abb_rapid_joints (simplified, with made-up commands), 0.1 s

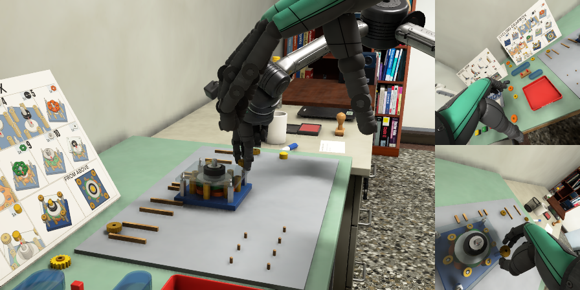R joints 135 45 -124 107 -106 93 -56, 561 -266 77, 0 0 -100, 39 -92 0, 29, tips 14 24 124, 24 68 125, 6 68 125, -10 39 61, -22 39 55. L joints 114 82 -51 126 93 -100 43, 423 292 307, 0 0 -100, -100 0 0, 96, tips 15 12 123, 21 -106 124, 4 -106 125, -13 -107 122, -28 -104 102. Torso joints 130. Base. Camera 401 732 408, 21 -94 -28, -98 -22 1
T_ROB_R: MoveAbsJ [134.8,45.3,-124.1,106.8,-105.6,92.5,-55.6], v10, fine, tool0;
T_ROB_R: g_MoveTo 29.1;
T_ROB_R: Set_thumb [14.2,24.1,124.1];
T_ROB_R: Set_index [23.9,68.3,125.3];
T_ROB_R: Set_middle [5.6,68.0,124.9];
T_ROB_R: Set_ring [-9.7,39.3,60.7];
T_ROB_R: Set_little [-21.6,39.1,55.1];
T_ROB_L: MoveAbsJ [114.3,81.8,-51.0,126.2,92.8,-100.5,43.3], v10, fine, tool0;
T_ROB_L: g_MoveTo 96.0;
T_ROB_L: Set_thumb [15.1,12.0,123.1];
T_ROB_L: Set_index [21.1,-105.7,124.2];
T_ROB_L: Set_middle [4.0,-106.2,125.3];
T_ROB_L: Set_ring [-12.5,-106.9,121.6];
T_ROB_L: Set_little [-28.1,-104.4,102.2];
Set_torso [130.0];
Set_base [0.0,0.0,0.0];

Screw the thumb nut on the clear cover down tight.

T_ROB_R: MoveAbsJ [137.7,55.4,-125.7,115.8,-115.5,79.9,-77.6], v500, fine, tool0;
T_ROB_R: g_MoveTo 29.0;
T_ROB_R: Set_thumb [15.2,25.1,124.1];
T_ROB_R: Set_index [23.9,68.4,125.2];
T_ROB_R: Set_middle [6.6,68.9,124.9];
T_ROB_R: Set_ring [-9.7,40.3,64.7];
T_ROB_R: Set_little [-21.6,39.1,57.1];
T_ROB_L: MoveAbsJ [114.3,81.7,-51.0,126.2,92.7,-100.5,43.3], v10, fine, tool0;
Set_base [0.0,-0.1,0.0];
